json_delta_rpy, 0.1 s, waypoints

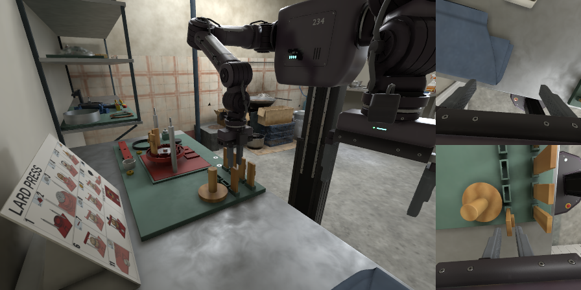R 422 -47 146, 0 0 -100, -99 17 0, 24. L 505 330 265, 0 0 -100, 0 -100 0, 110. Base. Camera 869 387 451, -61 -71 -36, -76 65 0

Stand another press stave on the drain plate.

{"right": {"position": {"x": -0.7, "y": -0.1, "z": -25.4}}, "left": {"position": {"x": 0.1, "y": 0.3, "z": -0.1}, "rotation": {"roll": 0.0, "pitch": -0.1, "yaw": 0.0}}, "base": {"forward": -0.1, "left": 0.0, "turn_left": 0.0}}
